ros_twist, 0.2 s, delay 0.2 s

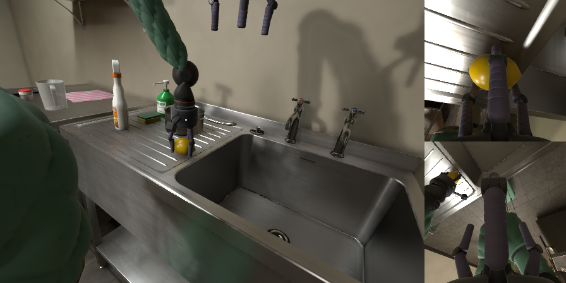R 458 -188 647, 0 0 -100, 0 -100 0, 102. L 542 18 299, 0 0 -100, 73 -69 0, 60. Camera 79 -394 610, 77 50 -41, 57 -82 8

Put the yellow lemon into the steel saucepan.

right_twist: {linear: {x: 0.000, y: 0.000, z: 0.000}, angular: {x: 0.00, y: 0.00, z: 0.00}}
right_gripper: {position: 0.102}
left_twist: {linear: {x: 0.036, y: 0.034, z: 0.122}, angular: {x: 0.08, y: 0.07, z: -0.16}}
left_gripper: {position: 0.055}
